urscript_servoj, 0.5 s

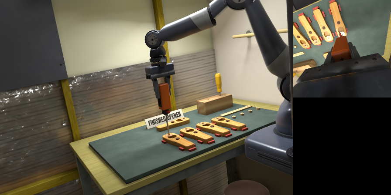R joints -44 31 71 0 78 44, 407 337 219, 0 0 -100, -1 100 0, 42. Torso joints 519. Base. Camera -534 847 437, 89 -41 -20, -44 -88 -15
servoj([-0.7700, 0.5375, 1.2440, -0.0015, 1.3567, 0.7603])
rq_move(158)
set_torso([0.519])
set_base([0.000, 0.000, 0.0000])

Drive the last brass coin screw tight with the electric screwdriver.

servoj([-0.7707, 0.5454, 1.2570, -0.0028, 1.3380, 0.7619])
rq_move(181)
